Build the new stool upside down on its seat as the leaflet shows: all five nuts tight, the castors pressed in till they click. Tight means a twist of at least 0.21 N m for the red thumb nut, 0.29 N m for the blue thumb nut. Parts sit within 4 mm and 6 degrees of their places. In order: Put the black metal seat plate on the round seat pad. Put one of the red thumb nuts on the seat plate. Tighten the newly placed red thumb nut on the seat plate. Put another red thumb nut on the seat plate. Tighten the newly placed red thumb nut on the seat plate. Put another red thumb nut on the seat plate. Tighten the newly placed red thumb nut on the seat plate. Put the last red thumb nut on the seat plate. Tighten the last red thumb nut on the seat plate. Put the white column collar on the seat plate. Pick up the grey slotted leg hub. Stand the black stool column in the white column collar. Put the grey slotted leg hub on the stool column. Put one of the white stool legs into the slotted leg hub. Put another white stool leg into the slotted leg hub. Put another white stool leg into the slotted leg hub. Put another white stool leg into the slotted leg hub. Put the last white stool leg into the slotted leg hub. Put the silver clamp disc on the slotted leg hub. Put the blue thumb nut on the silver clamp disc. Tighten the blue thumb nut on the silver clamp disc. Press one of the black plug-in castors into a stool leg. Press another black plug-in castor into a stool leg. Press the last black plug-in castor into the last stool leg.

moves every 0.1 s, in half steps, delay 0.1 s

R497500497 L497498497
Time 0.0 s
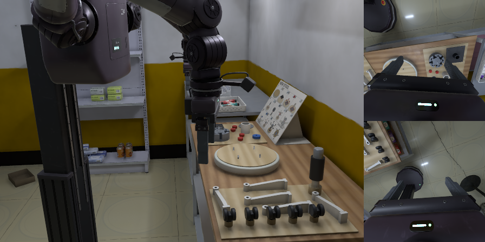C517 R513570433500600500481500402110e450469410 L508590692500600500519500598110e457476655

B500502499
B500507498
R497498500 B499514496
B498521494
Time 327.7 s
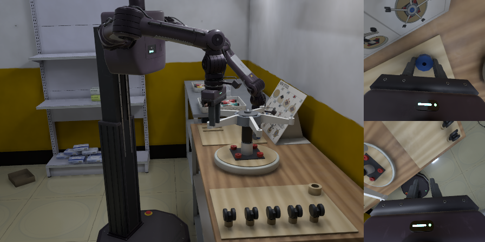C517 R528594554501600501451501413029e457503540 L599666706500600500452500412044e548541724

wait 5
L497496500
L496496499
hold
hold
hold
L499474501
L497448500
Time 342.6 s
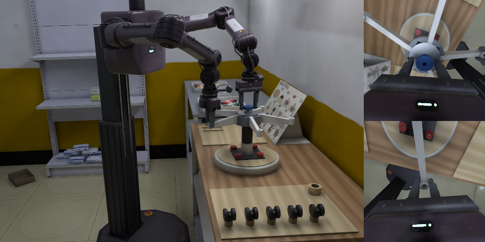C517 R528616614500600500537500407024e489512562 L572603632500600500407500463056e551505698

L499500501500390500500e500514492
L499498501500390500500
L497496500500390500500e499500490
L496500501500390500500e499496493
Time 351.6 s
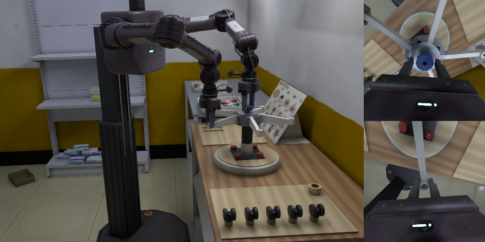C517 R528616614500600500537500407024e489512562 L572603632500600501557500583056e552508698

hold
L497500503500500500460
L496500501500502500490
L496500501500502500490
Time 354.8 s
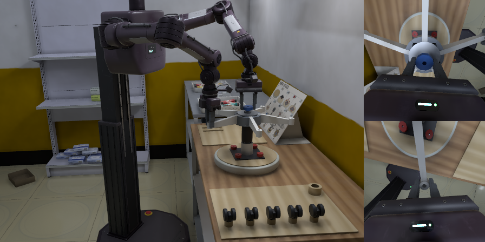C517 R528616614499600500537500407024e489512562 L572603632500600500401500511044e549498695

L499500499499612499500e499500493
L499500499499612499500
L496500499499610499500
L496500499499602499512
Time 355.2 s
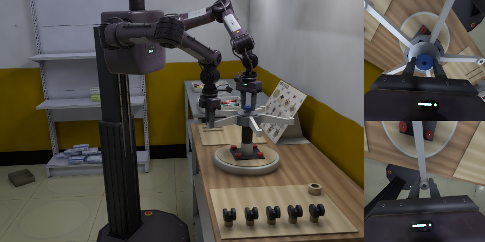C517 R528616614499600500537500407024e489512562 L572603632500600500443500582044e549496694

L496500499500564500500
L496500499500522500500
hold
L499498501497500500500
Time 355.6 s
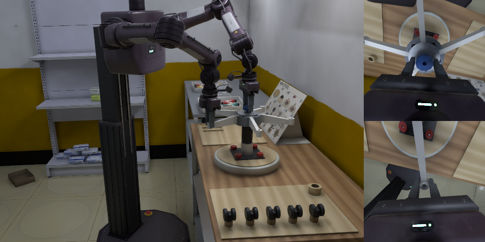C517 R528616614499600500537500407024e489512562 L572604632500600501478499598055e547493691

L500498503
hold
hold
hold
L497498500501452499500
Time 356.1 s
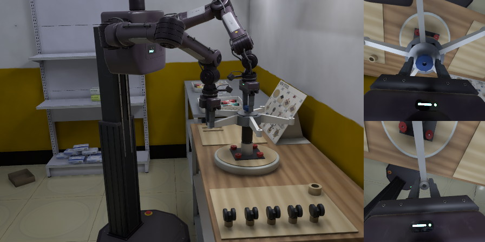C517 R528616614499600500537500407024e489512562 L572604632500600499478501598056e547493692

L497496500503406500500
L497498503500392500500
L499498501500390500500
L497498503500390500500
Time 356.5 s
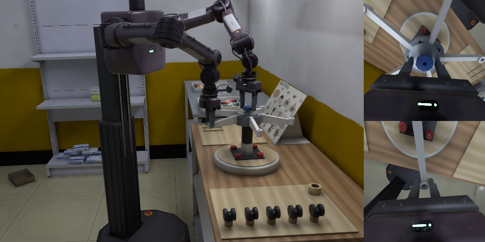C517 R528616614499600500537500407024e489512562 L572603632500600500430500571056e549497694

L497500503500390500500
L497500500500390500500
L497498500500390500500
L497498500500390500500
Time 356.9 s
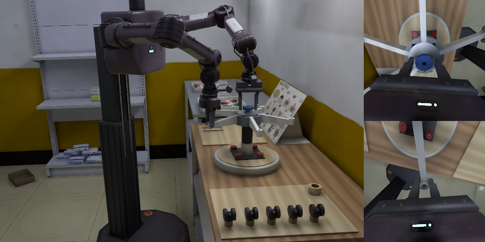C517 R528616614500600500537500407024e489512562 L572603632499600500400499494056e551504697

L497500500500390500500
L499500501500390500500e500508494
L499498501501390499500
L497496500501390499500e499498493
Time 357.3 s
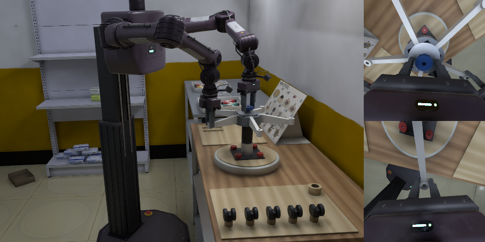C517 R528616614500600500537500407024e489512562 L572604632499600500438499421056e552508699

L496500501500390500500e499498493
L497498500500390500500e499498493
L499500501500390500500e499500493
L497498500500390500500e500508494
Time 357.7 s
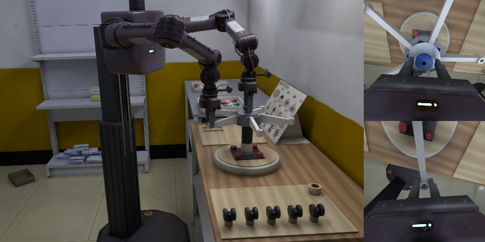C517 R528616614500600500537500407024e489512562 L572603632500600500518500402056e552508699

L496498501500390500500e500502497
L497498503500390500500e499500493
L499498501500390500500e499500493
L497498500500390500500e499502490
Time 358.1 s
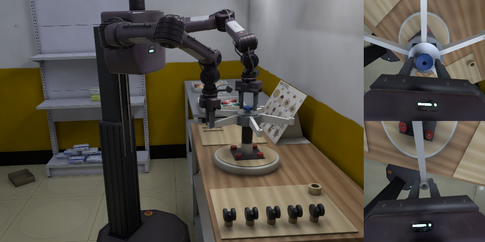C517 R528616614500600500537500407024e489512562 L572603632500600500585500448056e552508699

L497498500500390500500e499502490
L497500503500390500500e500508494
L497500503500390500500e500508494
L499498501500390500500e499502490
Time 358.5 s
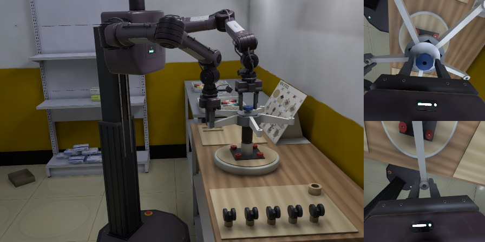C517 R528616614500600500537500407024e489512562 L572603632500600500596500529056e552508699

L497498500500396500460e499502490
L497498500500436500460
L497500500500478500460
hold
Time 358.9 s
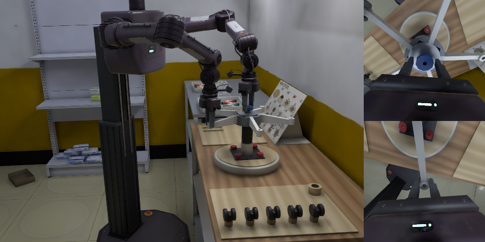C517 R528616614500600500537500407024e489512562 L572603632500600500555500584056e552508699

L497498503500500500460
L496498501500502500490
L497498500500502500490
L497498500500500500490
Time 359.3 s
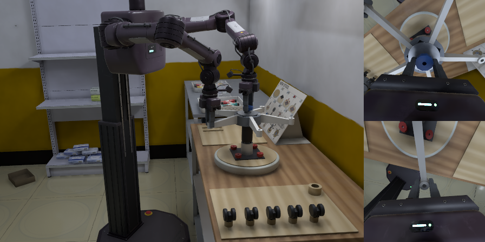C517 R528616614500600500537500407024e489512562 L572604632500600500553500585044e552509699

hold
hold
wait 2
L497498500500546500500
L497498500500594500500
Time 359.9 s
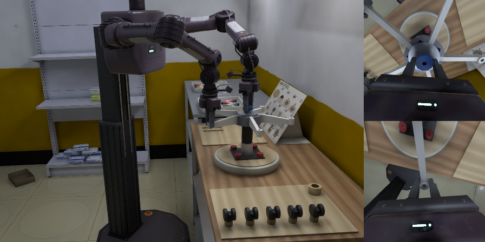C517 R528616614499600500537500407024e489512562 L572604632500600500557500582044e552509699

L496498501500610500500e494474489
L496498501500610500500
L497498500500610500500
L497498500500610500500e490470482
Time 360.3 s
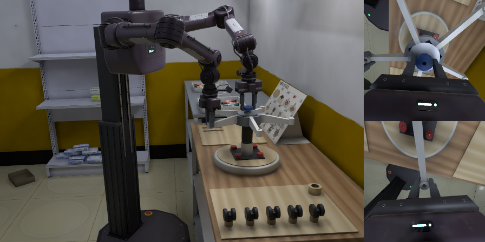C517 R528616614499600500537500407024e489512562 L572604632500600500599500513044e551504697

L496498501500610500500
L496498501500610500500e496490490
L497498500500610500500e500504494
L499498501500610500500e500506494
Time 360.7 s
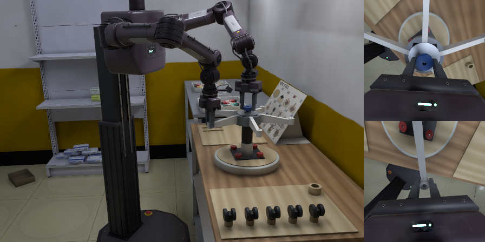C517 R528616614499600500537500407024e489512562 L572604632500600500575500434044e550498695

L499498501500610500500e499502493
L497498500500610500500e500506494
L497498500500612500500e500506494
L497498500500612500500e499500493
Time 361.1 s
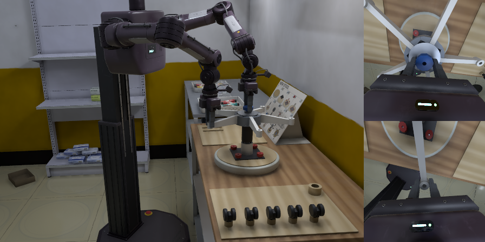C517 R528616614499600500537500407024e489512562 L572604632500600500501500400044e550499695

L499498501500610500500e499500493
L499498501500610500500e499502493
L497498500500610500500e499502493
L497498500499610499500e500504494
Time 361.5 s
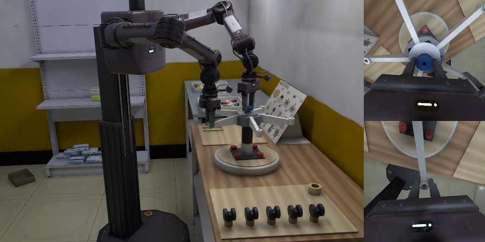C517 R528616614499600500537500407024e489512562 L572604632499600500426500433044e549498694

L497498500499610499500e500502497
L497498500499612499500e499500496
L497498500500612500500e500504497
L497498500500610500500e500504497
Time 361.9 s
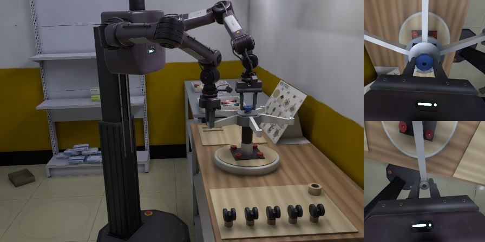C517 R528616614499600500537500407024e489512562 L572604632500600501401500512044e549498694

L497498500500610500500e497496494
L497498500499610499500
L497498500500610500500
L497498500500604500512
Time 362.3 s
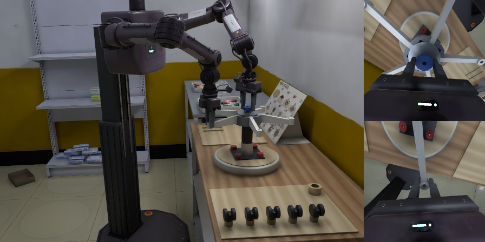C517 R528616614499600500537500407024e489512562 L572604632500600500442500582044e549496693

L497498500500564500500
L497498500500522500500
hold
hold
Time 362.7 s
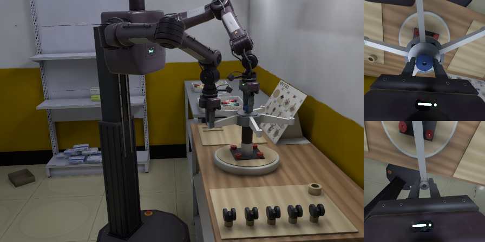C517 R528616614499600500537500407024e489512562 L572604632500600501479499598054e547493691

hold
hold
hold
L499498501499452499500
L499498501499406499500
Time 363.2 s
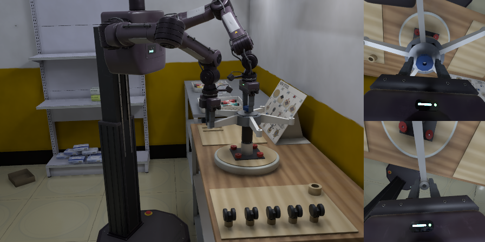C517 R528616614499600500537500407024e489512562 L572604632500600500474500596056e547493691

L497498503499390501500
L497498503499390501500
L499500501500390500500
L497500500500390500500
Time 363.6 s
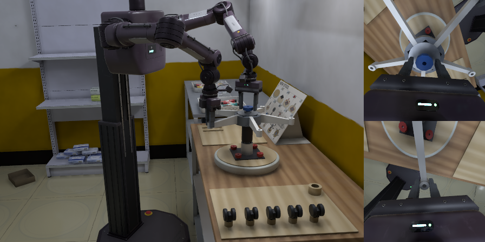C517 R528616614499600500537500407024e489512562 L572604632500600500411500545056e550499695

L496498501500390500500
L497498503500390500500
L497498500500390500500
L499500501500390500500
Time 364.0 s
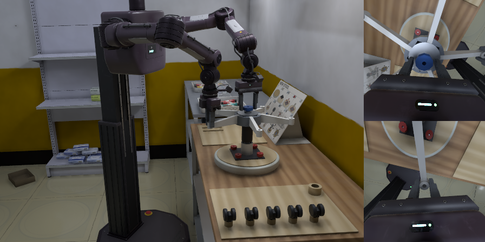C517 R528616614499600500537500407024e489512562 L572604632500600500407500463056e552505698

L499500501500390500500e500508494
L496498501501390501500e497496486
L496496499500390500500e497498486
L497500500501390499500
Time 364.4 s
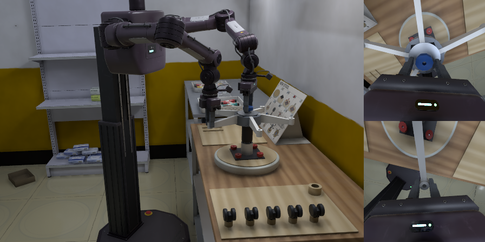C517 R528616614500600500537500407024e489512562 L572604632499600500466500406056e552508699

L499498501500390500500e500506494
L497500503500390500500e499496493
L499498501500390500500e499500493
L496498501500390500500e499500493
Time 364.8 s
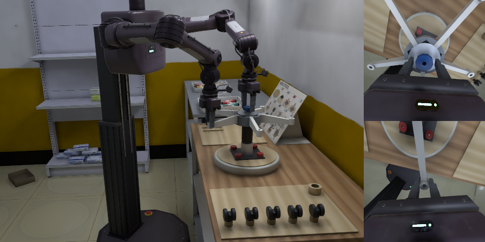C517 R528616614499600500537500407024e489512562 L572604632500600500548500412056e552508699

L499498501500390500500e500504497
L497498500500390500500e499504490
L496500501500390500500e499502490
L497498500500390500500e500502497
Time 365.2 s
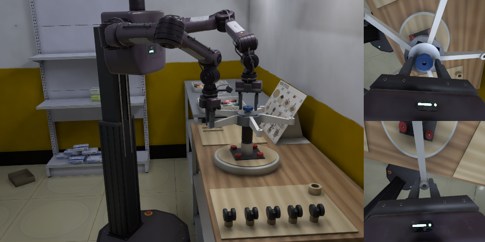C517 R528616614499600500537500407024e489512562 L572604632500600500597500477056e552508699

L499498501500390500500e500506494
L497498503500390500500e500508494
L496498501500390500500e499500493
L497500500500398500460e499500493
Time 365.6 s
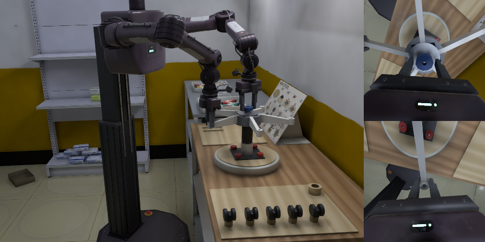C517 R528616614499600500537500407024e489512562 L572604632500600500581500558056e552509699

L497498500500436500460
L499498501500478500460
hold
L497500500500500500460
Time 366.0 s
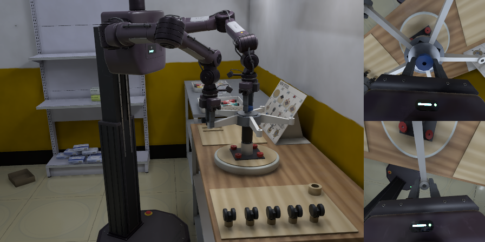C517 R528616614500600500537500407024e489512562 L572604632500600500553500585045e552509699

L497500500500500500490
L497500500500500500490
L497500500500500500490
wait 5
L497500500499550501500
L497500500499600501500
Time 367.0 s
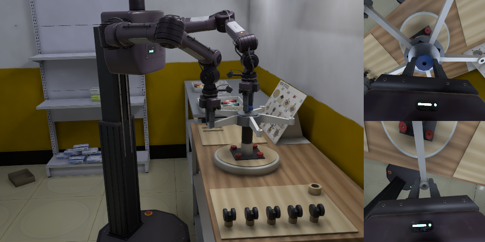C517 R528616614500600500537500407024e489512562 L572604632500600500553500585044e552509698

L497500500500616500500e494476486
L497500500500616500500
L496500501500616500500e491470483
L496500501500616500500
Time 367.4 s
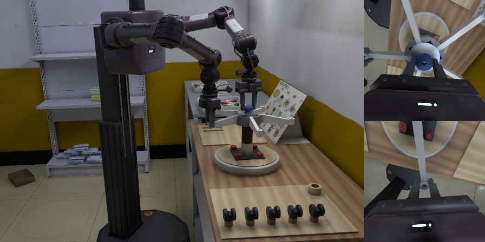C517 R528616614499600500537500407024e489512562 L572604632500600500598500519044e551504697

L497500500500616500500
L497500500500618500500e493486484
L497500500500618500500e497498492
L497500503500616500500e501508496
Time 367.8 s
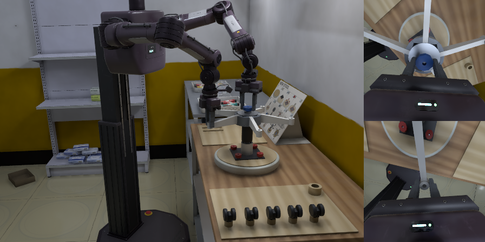C517 R528616614500600500537500407024e489512562 L572604632500600500576500435044e549498694

L499500501500616500500e500506494
L499500501500616500500e499502493
L497500500500616500500e499502493
L497500500500616500500e501508496
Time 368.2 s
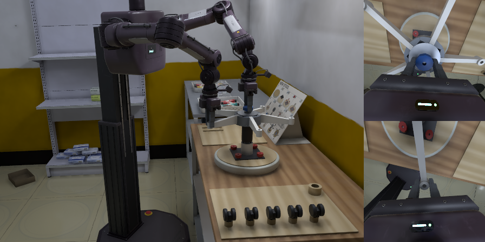C517 R528616614499600500537500407024e489512562 L572604632500600500498500400044e549498694

L499498501500616500500e500506494
L499498501500618500500e499500496
L497498503500618500500e500504494
L499498501500614500500e500504494
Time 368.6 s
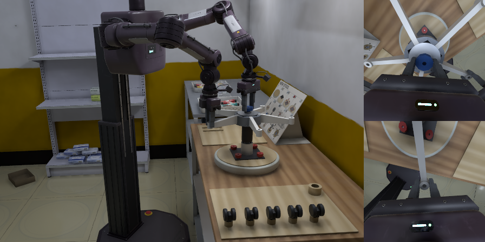C517 R528616614499600500537500407024e489512562 L572604632500600500421500439044e549498694

L499498501500600500500e500504494
L497498500500584500500e500504497
L499498501500572500500e501508499
L499498501500564500500
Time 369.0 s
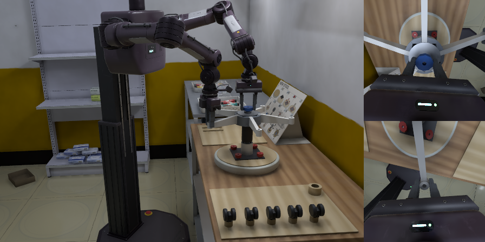C517 R528616614499600500537500407024e489512562 L572604632500600500400500510044e549498694

L499498501500554500500
L499498501500546500500e501508499
L499498501500538500500
L499498501500530500500
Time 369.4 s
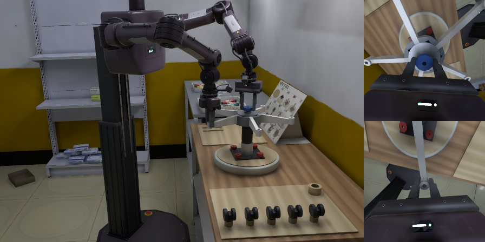C517 R528616614499600500537500407024e489512562 L572604632500600500412500548044e550499694

hold
L497498503499510499500
hold
hold
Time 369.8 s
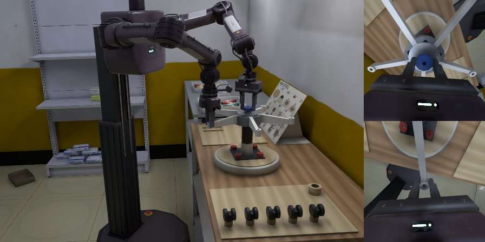C517 R528616614499600500537500407024e489512562 L572604632500600500418500558044e549498694

R499498501 L499498501500504500500
hold
hold
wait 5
R499498501500500500517 L499498501500502500515
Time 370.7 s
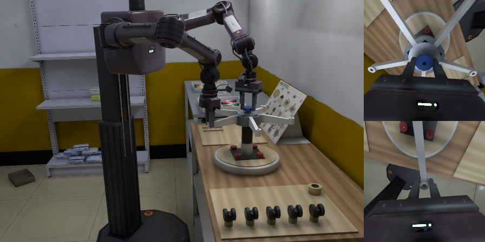C517 R528616614499600500537500407024e489512562 L572604632500600500419500558044e549498694

hold
hold
hold
hold
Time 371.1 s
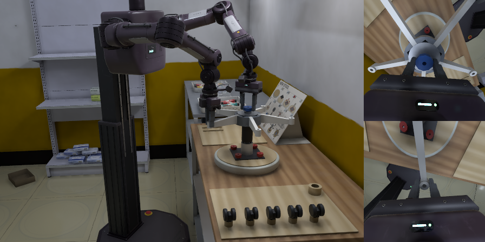C517 R528616614499600500537500407031e489512562 L572604632500600500419500559046e549498694

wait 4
R497500500
hold
hold
R496494499 L497494500
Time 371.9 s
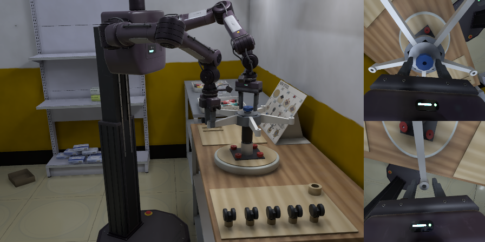C517 R528616615499600500537500407041e489512562 L572604632500600500419500559059e549498695

R497472497 L496474501
R493448493500500497500 L500452508
R465440473 L514444542499492499500
R433444451 L526452579500482500500
